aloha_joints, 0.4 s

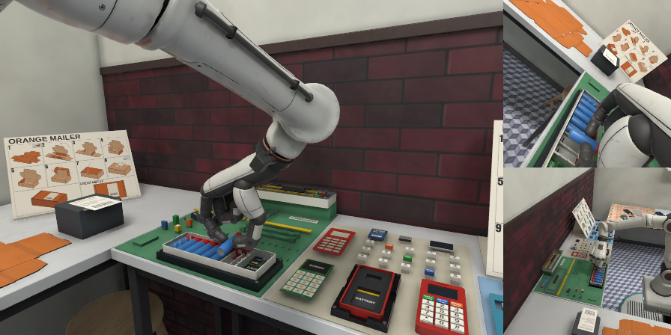R joints 9 11 102 15 91 -142, 548 69 43, 6 6 -100, -1 100 6, 3, tips 24 49 155, 25 83 157, 9 63 89, -14 60 80, -31 59 73. Torso joints 291. Base. Camera 97 -271 309, 83 53 -20, 53 -85 -3
[0.159, 0.193, 1.773, 0.257, 1.588, -2.470, 0.02, 0.024, 0.049, 0.155, 0.025, 0.083, 0.157, 0.009, 0.063, 0.089, -0.014, 0.060, 0.080, -0.031, 0.059, 0.073, 0.291, 0.000, 0.000, 0.000]

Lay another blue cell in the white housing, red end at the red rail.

[0.158, 0.193, 1.776, 0.253, 1.588, -2.463, 0.00, 0.025, 0.057, 0.151, 0.027, 0.076, 0.153, 0.009, 0.064, 0.089, -0.014, 0.060, 0.079, -0.030, 0.058, 0.073, 0.291, 0.000, 0.000, 0.000]
